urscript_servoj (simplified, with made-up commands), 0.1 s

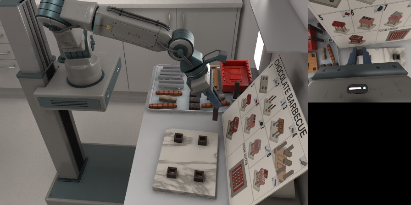R joints -101 -47 -111 95 -47 42 3, 601 -308 1047, 50 -2 -86, -5 -100 0, 15. Torso joints 523. Base. Camera 521 -1031 1637, -12 76 -63, 99 12 -5
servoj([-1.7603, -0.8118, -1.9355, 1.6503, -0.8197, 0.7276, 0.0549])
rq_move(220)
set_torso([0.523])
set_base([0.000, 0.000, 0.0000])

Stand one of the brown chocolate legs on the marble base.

servoj([-1.7049, -0.8828, -1.9204, 1.5591, -0.8128, 0.7858, -0.0668])
rq_move(255)
set_base([0.000, 0.000, 0.0002])
